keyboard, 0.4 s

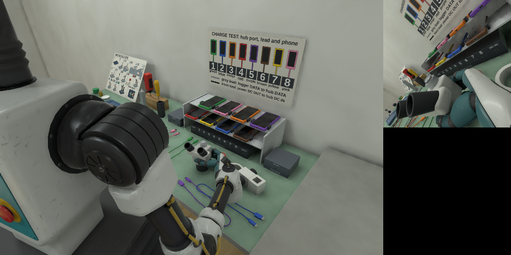R 23 613 764, -79 11 60, 61 1 79, 64, tips 12 10 124, 20 89 126, 3 90 125, -13 89 122, -27 84 111. Base. Camera 1442, -2 52 85, 100 4 0

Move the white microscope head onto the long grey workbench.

> r10 x15 thumb 1 0 0
